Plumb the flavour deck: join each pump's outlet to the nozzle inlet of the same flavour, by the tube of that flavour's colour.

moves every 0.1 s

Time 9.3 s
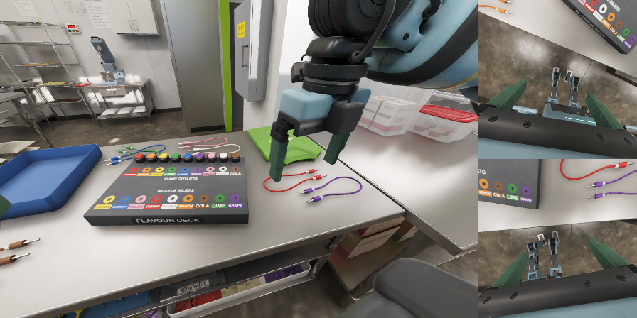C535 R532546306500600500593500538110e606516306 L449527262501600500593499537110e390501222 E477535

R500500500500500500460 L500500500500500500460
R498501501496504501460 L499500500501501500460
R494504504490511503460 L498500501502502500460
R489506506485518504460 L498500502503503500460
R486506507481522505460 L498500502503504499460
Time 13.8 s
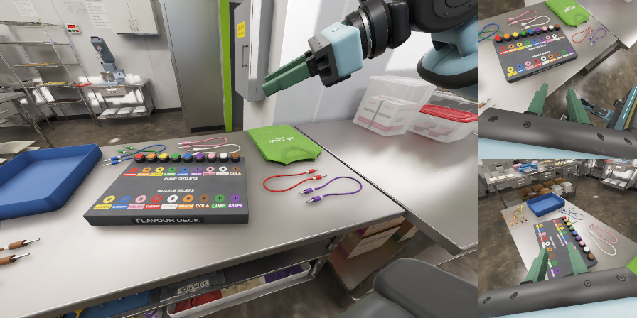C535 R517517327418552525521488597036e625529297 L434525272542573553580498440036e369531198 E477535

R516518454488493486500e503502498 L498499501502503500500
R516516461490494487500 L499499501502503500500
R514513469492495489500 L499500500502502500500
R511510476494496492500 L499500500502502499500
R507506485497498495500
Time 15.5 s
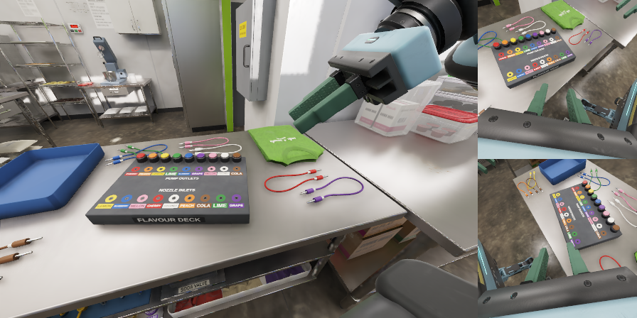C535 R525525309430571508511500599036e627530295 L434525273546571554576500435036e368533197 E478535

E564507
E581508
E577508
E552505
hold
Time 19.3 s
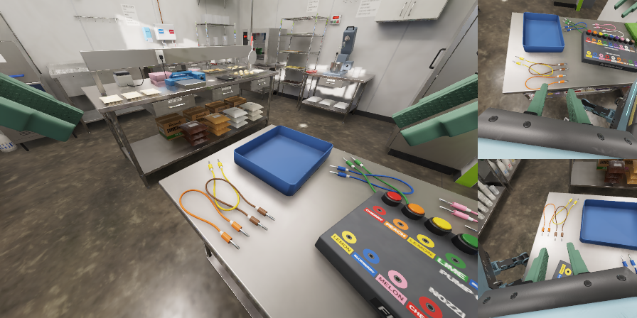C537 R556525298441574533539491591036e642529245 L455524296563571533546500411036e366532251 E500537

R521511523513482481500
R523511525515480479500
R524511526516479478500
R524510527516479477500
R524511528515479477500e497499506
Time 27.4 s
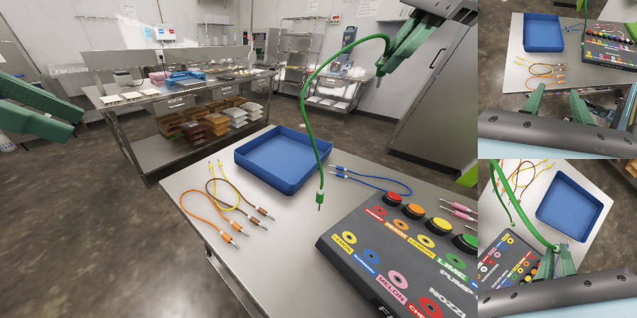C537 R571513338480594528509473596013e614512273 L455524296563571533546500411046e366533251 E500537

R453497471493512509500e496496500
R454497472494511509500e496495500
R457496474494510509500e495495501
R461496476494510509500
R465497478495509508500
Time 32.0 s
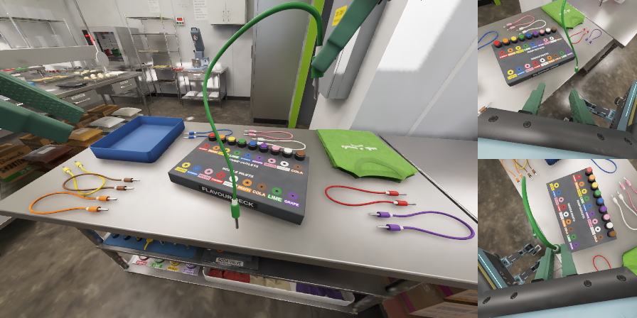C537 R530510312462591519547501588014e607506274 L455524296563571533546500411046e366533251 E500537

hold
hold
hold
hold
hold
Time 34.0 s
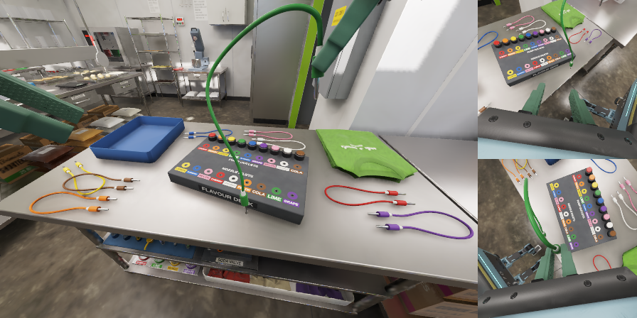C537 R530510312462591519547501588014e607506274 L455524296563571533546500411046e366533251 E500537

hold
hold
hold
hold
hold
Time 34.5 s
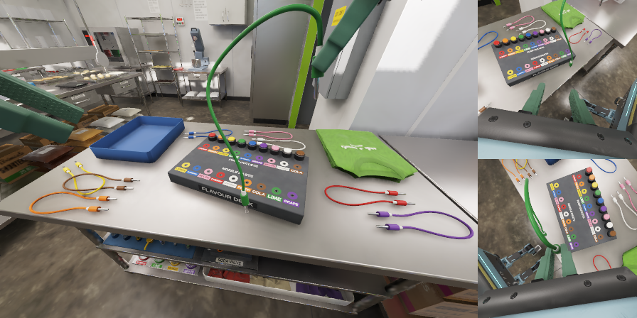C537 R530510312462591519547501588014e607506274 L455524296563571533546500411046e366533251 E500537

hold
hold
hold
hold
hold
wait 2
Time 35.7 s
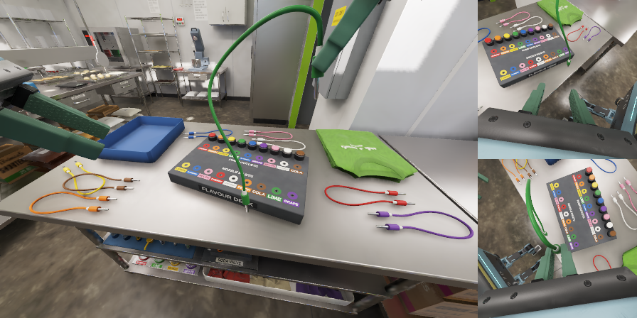C537 R530510312462591519547501588014e607506274 L462532297564571529544498410046e367535254 E500537

L531540503496503499500
L532541503496503499500e509508518
L532541503496503499500e510508519
L532541504496503499500
L532540504495503500500
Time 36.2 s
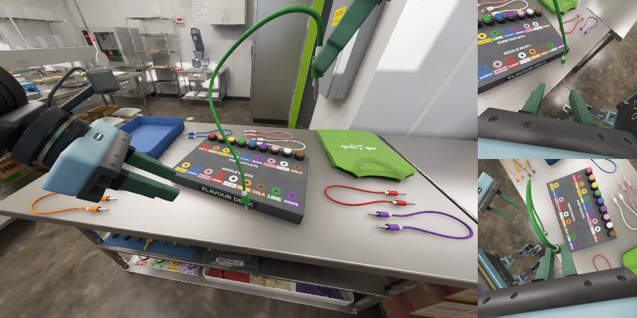C537 R530510313462591519547501588014e607506274 L479554299567572520538490408046e373540265 E500537

L531537504496503500500
L529531505497503499500
L526524506497502499500
L522517506498502500500e516503517
L518511505499501500500e513501513
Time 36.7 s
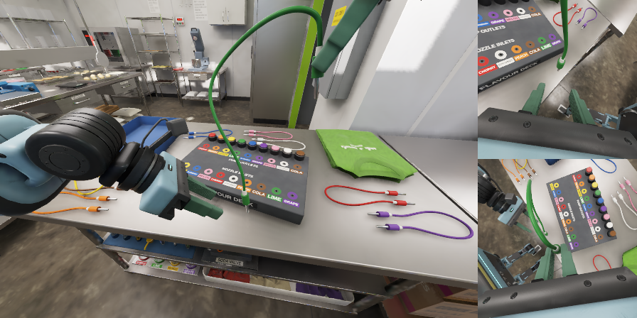C537 R530510313462591519547501588014e607506274 L494570301568573511533483407046e383545277 E500537

L510505503
hold
hold
hold
L500500500
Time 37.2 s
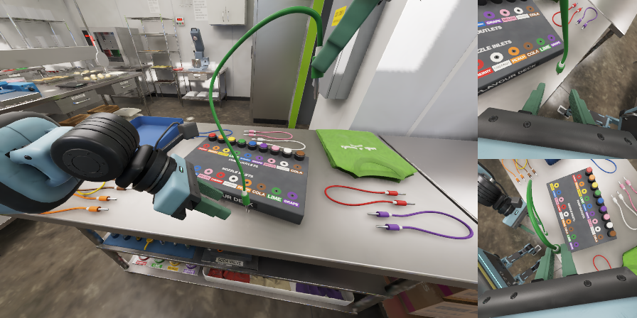C537 R530510313462591519547501588014e607506274 L497571302568573511533483407046e385546279 E500537

hold
L506501503
L516502507499501500500
L522503510
L522503510
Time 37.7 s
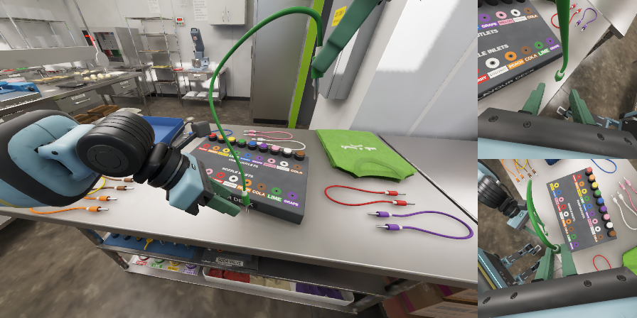C537 R530510313462591519547501588014e607506274 L501572304568573510533482407046e391546283 E500537

L519501508
L515499506
L510498504500500500500
hold
hold
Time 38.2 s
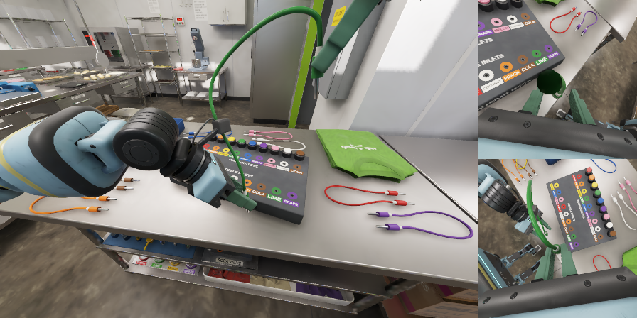C537 R530510313462591519547501588014e607506274 L509572307568573509533482407046e397546288 E500537

L500500500
hold
L500500500500500500460
L500500500500500500460
L500500500500500500461
hold
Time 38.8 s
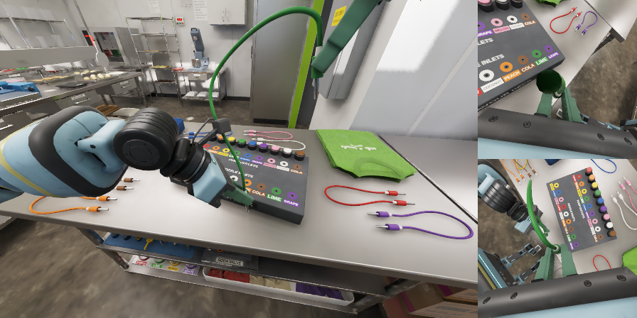C537 R530510313462591519547501588014e607506274 L509572307568573510533482407017e397546288 E500537

hold
hold
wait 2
R502508501501504500500 L492496510501499501500
R503516502501508501500 L484492522502497503500e494492496
R504522503501511502500 L478489531503496504500e493490495
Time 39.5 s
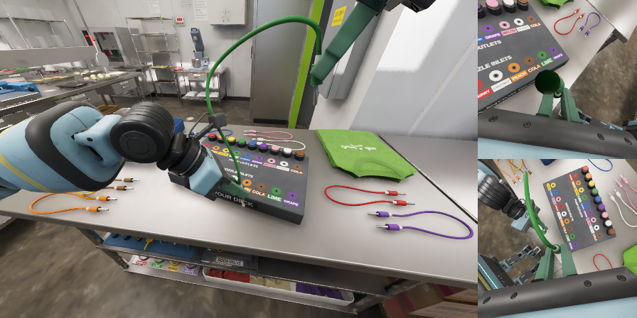C537 R531513313463590522552500585014e609508274 L506570312566574512535484408014e396545287 E500537

R505526503502513502500 L475488536504496504500e494490495
R506529503503515501500 L473486539504496504500
R506531504503516501500 L473487541504496505500
R505533504502517502500 L476490544504496505500
R503533504502518502500 L481493547504496504500
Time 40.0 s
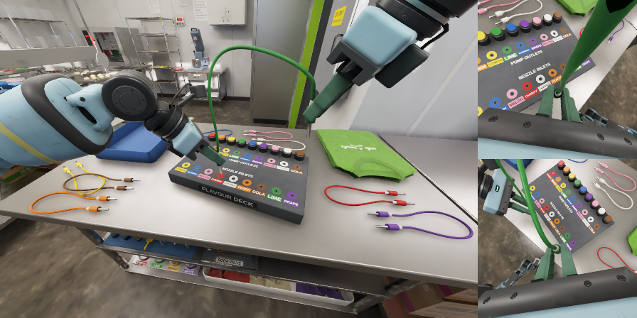C537 R534529315469588536574499567014e617514271 L493564334559578522542494410014e395541286 E500537

R500532504503517502500e504504498 L490499549503497503500e515497509
R496532504503517502500e500501500 L498504550502498502500e522499513
R494530503502516501500 L503507550502498501500e529502516
R493527503502515501500 L506509549e531503515
R492525503502514502500 L508510548
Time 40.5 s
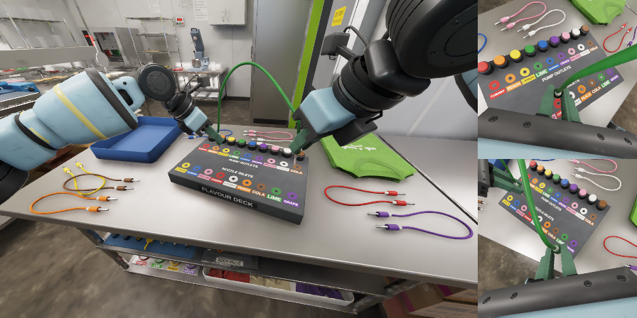C537 R531546317480585548591498541014e617515272 L491566360556579527545498411014e408541292 E500537

R493523502502512502500 L509512545501499501500
R493519501502511501500 L513514538
R494518501502510501500 L515517530
R494516501502509501500 L516517522501499500500
R495514502501508501500 L516517515
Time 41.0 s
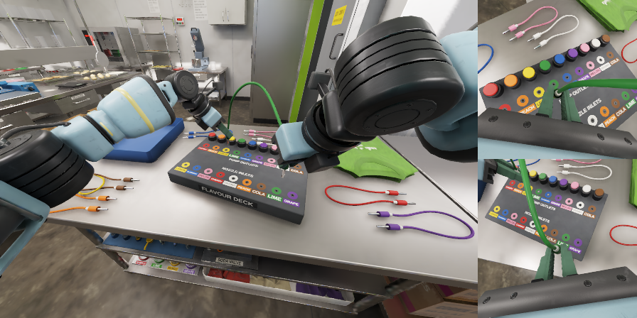C537 R528556318489583554598500521014e611516277 L498573379555579528546499411014e429544298 E500537

R496511501501506500500 L515515510
R497509501501505500500 L511512507
R498506500 L506507504
Re499498500
hold
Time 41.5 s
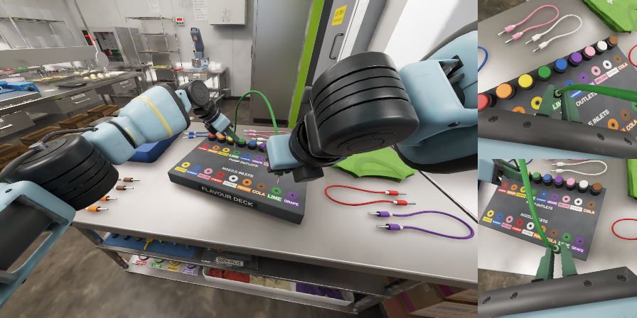C537 R526561319493583556599500513014e608516279 L502579382554579528547500411014e437546299 E500537

hold
L502506500
L504511501
L504511501
L502507500
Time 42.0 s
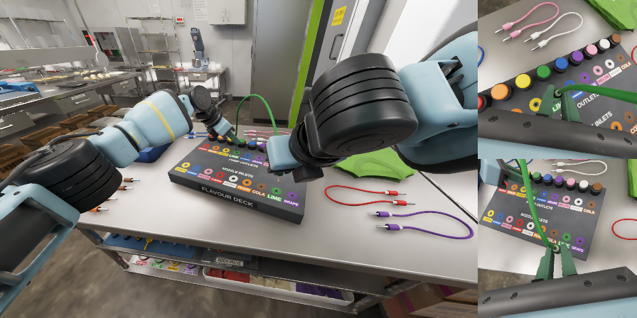C537 R526561319492583556599500514014e608516280 L503582383554579528547500412014e438548299 E500537

L501506500
L500507500
L501508500
L500508500
hold
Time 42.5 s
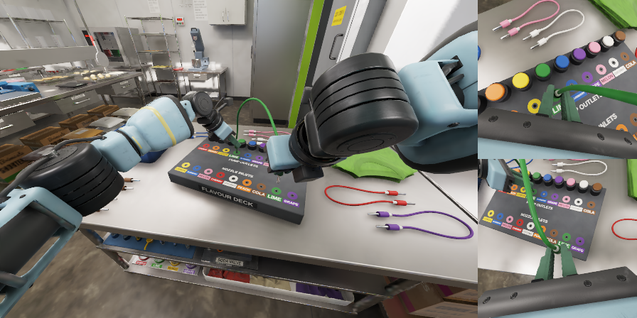C537 R526561319492583556599500514014e608516279 L504586383555579529547500412014e437550299 E500537

hold
hold
L500506499
L500511499
L499515499
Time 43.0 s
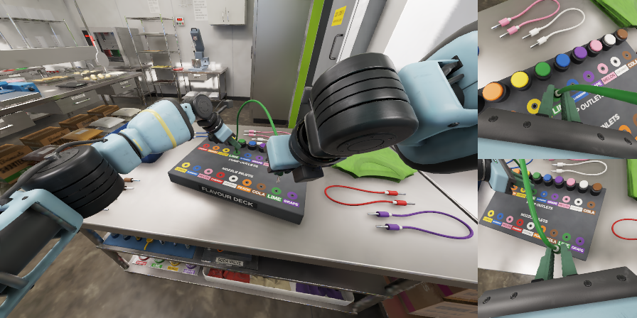C537 R526561319492583556599500514014e608516280 L504587383555578529547500412014e437551300 E500537

L499520499
L499521499
R500500501 L499524499
L499528499e501508500
L499530499
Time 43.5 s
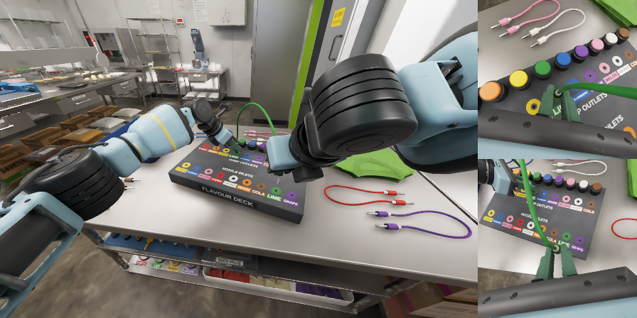C537 R526561319492582556599500514014e608516280 L504589384556577530547501412015e436553300 E500537

L499527499
hold
hold
hold
L499513499
L499508499
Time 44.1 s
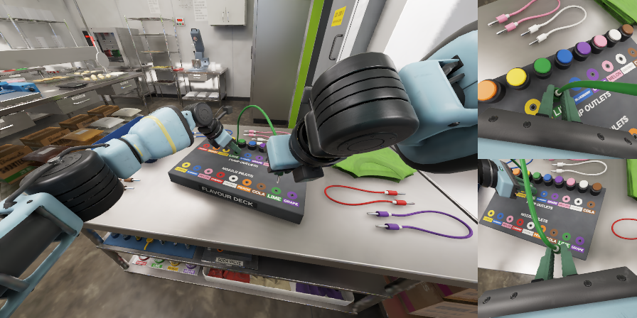C537 R527561319492583556599500514014e608516280 L504592384556577530547501412014e436553300 E500537

L499503499
L499500498
L499499498
hold
hold
L500499499500500500500
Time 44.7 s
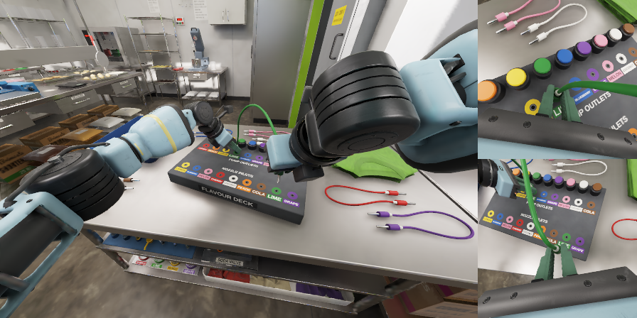C537 R526561319492583556599500514014e608516279 L504592383555578529547500412014e437552299 E500537

hold
hold
hold
L500500500500500500500
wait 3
L500500500500500500518
hold
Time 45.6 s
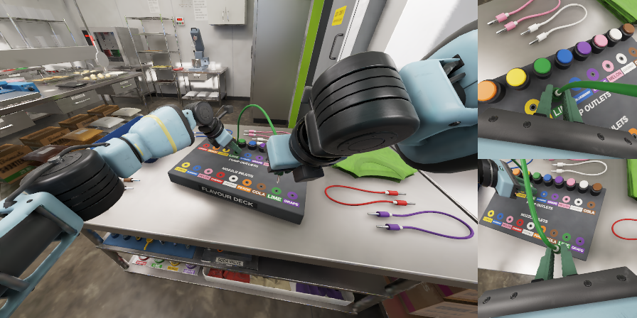C537 R527561319492583556599500514014e608516279 L504592383555578530547501412026e437553299 E500537

hold
hold
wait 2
L498498499
L492489495499500501500
R500501500500501500500 L485478492
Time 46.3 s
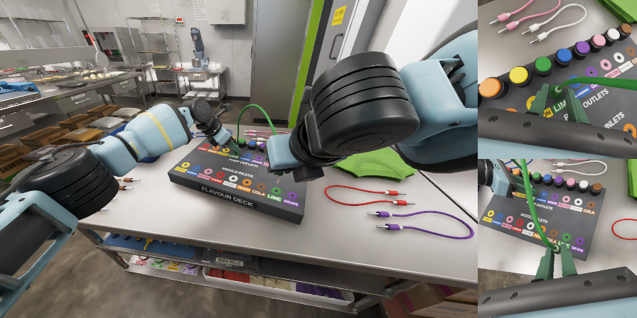C537 R526561319492583556599500514014e608516279 L502588382554579529547500412032e434552299 E500537

R500503500500502500500 L483467490
R500506501500504500500 L482463486
R500509501500505500500 L485462478
R500510501500505500500 L488466469e463483490
R501510501500505500500 L491475460e460486487
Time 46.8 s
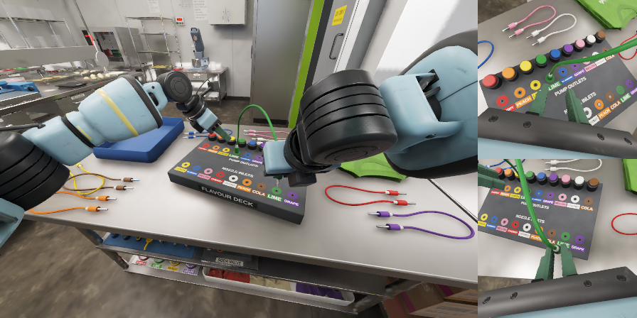C537 R527564319497583556600500506014e606516281 L494569370554579529547501412032e418543296 E500537

R501510502500506500500 L493484453e459492484
R501511503501506500500 L494488450e461495482
R501513503501506500500 L493490450500500499500e466495483
R502512504500506500500 L491489451e467494481
R503512506500506500500 L488487452499501499500
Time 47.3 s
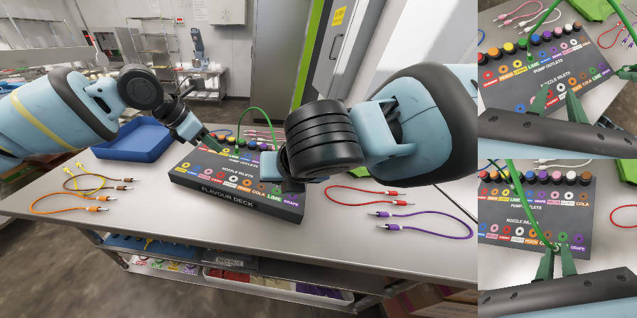C537 R527571321503582556600500495014e603519284 L490564346555578530547501412032e398540287 E500537

R503510507500505500500 L483481456500501498500
R503509507500503500500 L478478460
R503508507500502500500 L475474463500501498500
R503507507500502500500 L474472465500501498500
R503506507500502500500 L473472467500500498500e474493472
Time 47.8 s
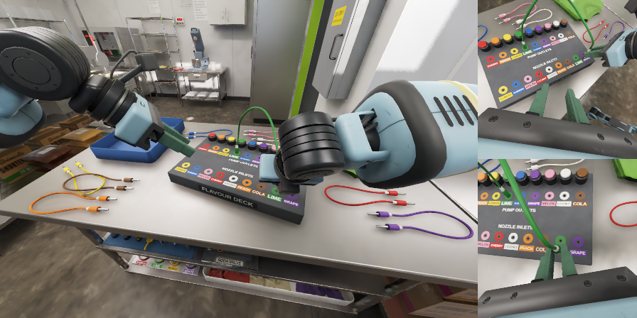C537 R529576325506583556599500489014e602521285 L478551324558576530546500411032e382537274 E500537

R503505508 L472472467501500498500e476491470
R503504507 L472472467501501498500
R503503506500501500500 L473472468500501498500
R503504506 L476475470500500498500
R503504506 L478478473
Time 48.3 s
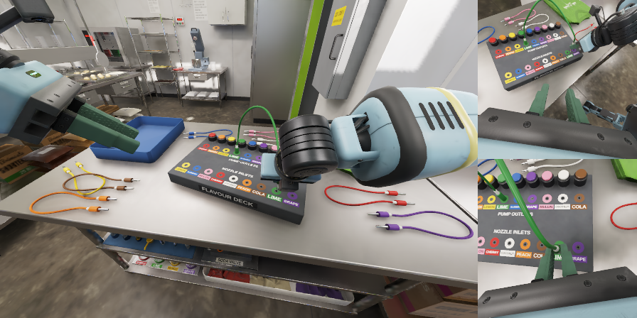C537 R531578329507583556599500487014e603523286 L462535306560573532547500412032e370534259 E500537

R502503506 L481480477500501499500
R502502505 L484483481500501499500
R502502504 L487487485500500499500
R502502503 L491490489500500499500
R501501502 L495495494
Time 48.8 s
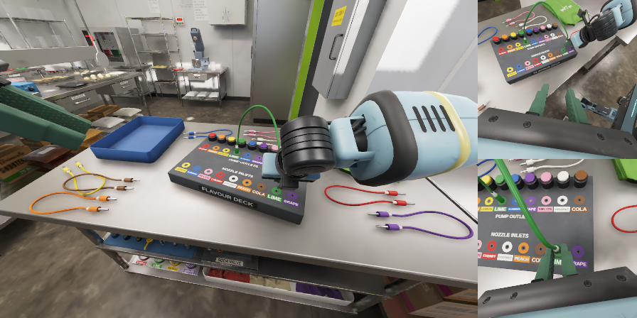C537 R532579331507583556599500487014e604525286 L454528297562572532546500411032e366534250 E500537

hold
hold
hold
R498502501
R497505502
R498507502
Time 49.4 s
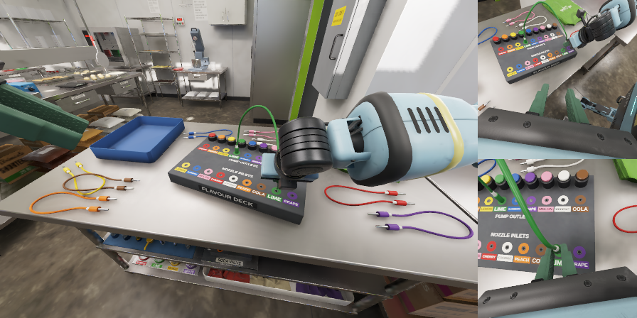C537 R531580332507583556599500487014e603525287 L454528297562572532546499411032e366534250 E500537

R499506501
R500507500e499499500
R500508499e499499500
R500508499e499502501
R500507500e499506502
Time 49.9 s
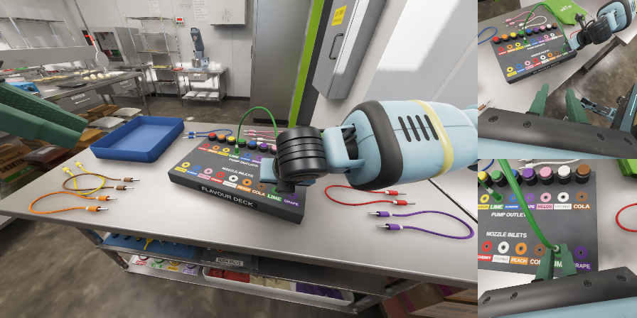C537 R531584332508582556599500487014e602526287 L454527297562572532546499411032e366534250 E500537

R499506499e500505501 Le499498498
hold
R499500499
hold
R499501499
R499505499
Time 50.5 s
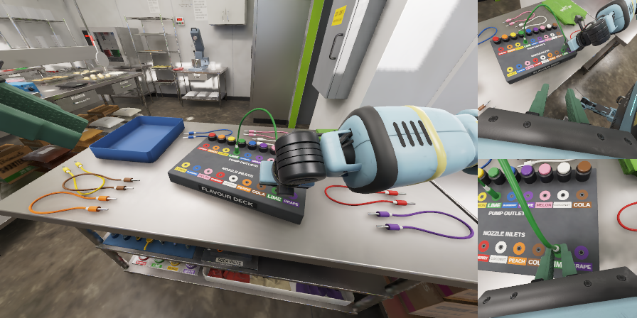C537 R531585332508582556599500487014e602527287 L454527297562572532546499411032e365533249 E500537

R499511499
R499516499
R499519499
R499519499
R499524499
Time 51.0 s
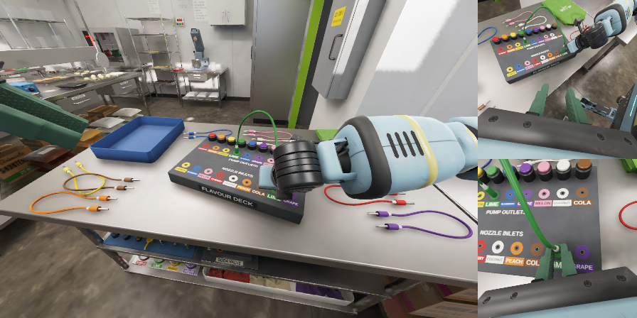C537 R531588333508581559599500487014e602529289 L454527297562572532546500411032e365533250 E500537

R499526499
R499525499
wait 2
R499519499
hold
R499518499
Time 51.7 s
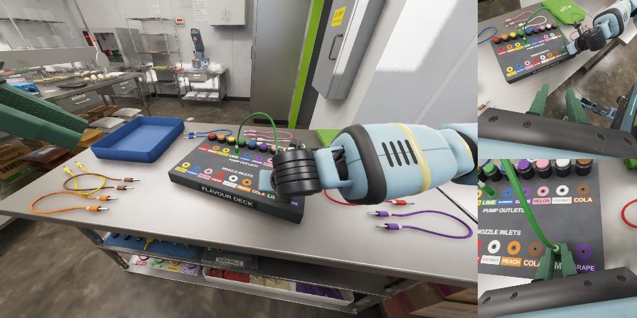C537 R531591333508580559599500486014e602531289 L454527297562572532546500411032e365533250 E500537

R499513499e499503501
R499507499e499499500
R499503499e501497499
R499499500
hold
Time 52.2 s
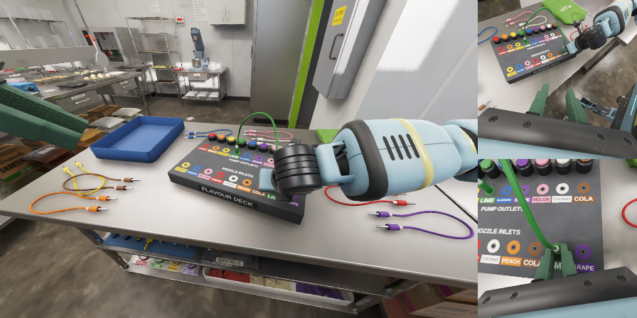C537 R531591332508582557599500487014e602529288 L454528297562572532546499411032e365533249 E500537

hold
hold
hold
R499498499500500500518
hold
hold
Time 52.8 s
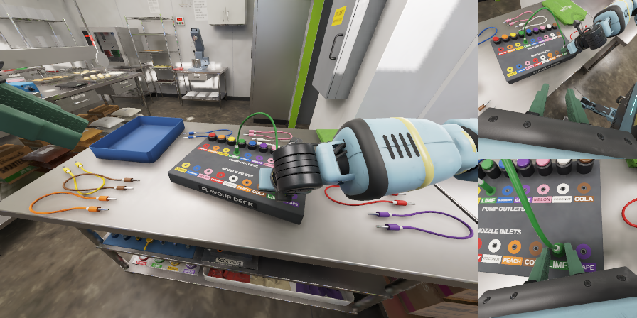C537 R531590332507582556599500487032e602529288 L454527297562572532546499411032e365533249 E500537

hold
hold
hold
R500494497
R499483490
R498471483
